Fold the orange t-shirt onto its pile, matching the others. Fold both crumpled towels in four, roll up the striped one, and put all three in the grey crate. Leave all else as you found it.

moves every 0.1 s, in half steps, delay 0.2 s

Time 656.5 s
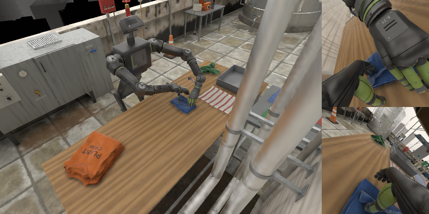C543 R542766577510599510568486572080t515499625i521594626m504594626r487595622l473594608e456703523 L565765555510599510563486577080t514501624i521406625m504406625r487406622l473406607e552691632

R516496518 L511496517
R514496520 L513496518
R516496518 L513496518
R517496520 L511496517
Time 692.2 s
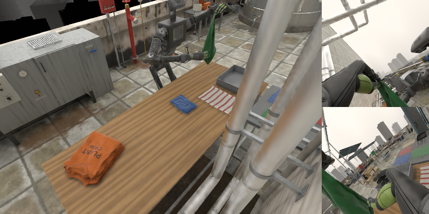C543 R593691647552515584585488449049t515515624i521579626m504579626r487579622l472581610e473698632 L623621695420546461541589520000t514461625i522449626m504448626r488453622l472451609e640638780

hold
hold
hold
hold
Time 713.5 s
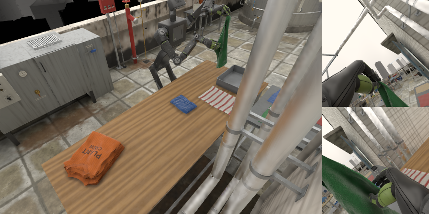C543 R630679662598515492493493401030t515525624i521569626m504570625r488570622l473572609e534724664 L644621674575545451463589525000t514461625i522450626m504447626r488453622l472451609e621612777

Rt500505499i500497499m500499500
Rt500503500i500497500m500496500r500497500l500497500
Rt500508499i500496499m500498500
Rt500500501i500499500m500497500
Rt501507498i500496499
Rt500500501i500499500m500497500r500498500l500498500
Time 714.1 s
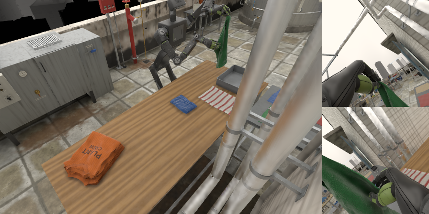C543 R630679662598515492493493401021t515530624i521565625m504567625r488567622l473569610e534724664 L644621674575545451463589525000t514461625i522450626m504447626r488453622l472451609e621612777

Rt500505499i500498500m500499500
Rt499496501i500502501
Rt500506498i500497499m500498499
Rt500497500i500501500m500499500r500498500l500498500
Rt500504499i500498500m500499500
Rt500498502i500500501m500498501
Rt501507498i500497499m500498499
Rt500497501i500501500m499500500
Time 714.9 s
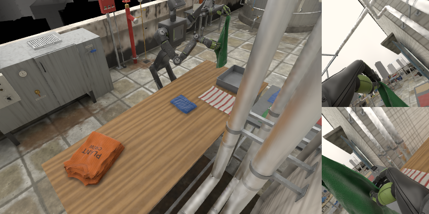C543 R630679662598515492493493401014t515534624i521562625m504563625r488563622l473565610e534724664 L644621674575545451463589525000t514461625i522450626m504447626r488453622l472451609e621612777

Rt500497501i500500501m500500501
Rt499500502i500498501m500497501r500495500l500494500
Ri500496500m500495500
Rt500505500i500494500m500494500r500494500l500494500
Rt500506500i500495500m500494500r500494500l500494500
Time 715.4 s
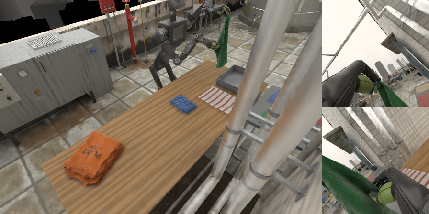C543 R630679662598515492493493401012t515534625i521561626m504561626r488560622l472562610e534724664 L644621674575545451463589525000t514461625i522450626m504447626r488453622l472451609e621612777

Rt500506500i500494500m500494500r500494500l500494500
Rt500506500i500494500m500494500r500494500l500494499
Rt500508499i500493499m500494499r500494500l500494499
Rt500506499i500491498m500493499r500495499
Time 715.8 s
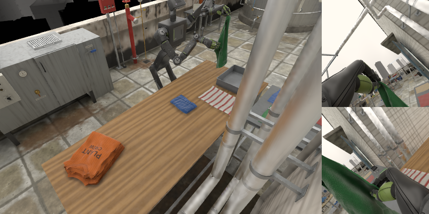C543 R630679662598515492493493401002t515538625i521556626m504554626r488553622l472554610e534724664 L644621674575545451463589525000t514461625i522450626m504447626r488453622l472451609e621612777

Rt501516494i499489496m501494497
Rt503529488i498483493m501491495
Rt504540482i497479491m501488493
Rm501489494
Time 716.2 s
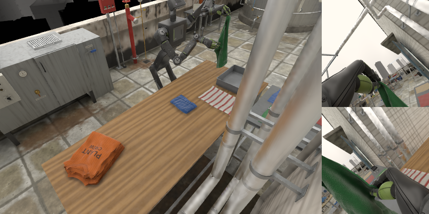C543 R630679662598515492493493401000t515537626i522552626m504552627r488547621l472549609e534724664 L644621674575545451463589525000t514461625i522450626m504447626r488453622l472451609e621612777

hold
hold
hold
hold
